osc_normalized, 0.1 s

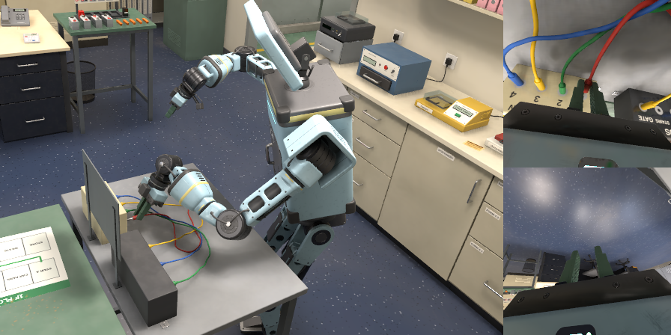R 464 -398 177, 45 -22 -86, 40 92 -2, 29. L 566 136 59, 47 23 -85, -44 90 0, 13. Base. Camera 480 1542 1196, -17 -82 -54, -99 13 11

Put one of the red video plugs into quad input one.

[0.000, 0.000, 0.000, 0.000, 0.000, 0.000, 0.48, 0.021, 0.009, 0.000, 0.000, 0.000, 0.000, 1.00, 0.000, 0.000, 0.000]
